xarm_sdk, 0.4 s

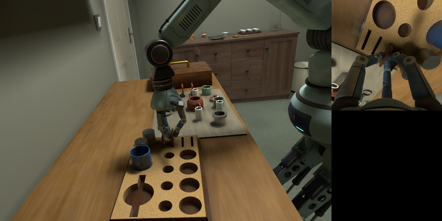R 536 154 71, -5 7 -100, 100 -6 -5, 2, tips 0 -12 147, 6 5 145, -5 4 145. Base. Camera 520 782 437, 3 -91 -41, -99 1 -11
arm.set_servo_cartesian([535.6, 154.2, 71.1, -177.1, -3.9, 86.5])
arm.set_gripper_position(12)
arm.move_thumb(0.0, -12.1, 146.6)
arm.move_index(6.4, 4.7, 144.8)
arm.move_middle(-5.3, 4.5, 145.1)
base.move(0.0, 0.0, 0.0)

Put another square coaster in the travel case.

arm.set_servo_cartesian([535.7, 154.0, 70.7, -177.1, -3.9, 86.5])
arm.set_gripper_position(98)
arm.move_thumb(0.0, -16.1, 146.6)
arm.move_index(14.7, 8.3, 146.7)
arm.move_middle(-14.8, 8.1, 147.1)
base.move(-0.1, 0.0, 0.0)
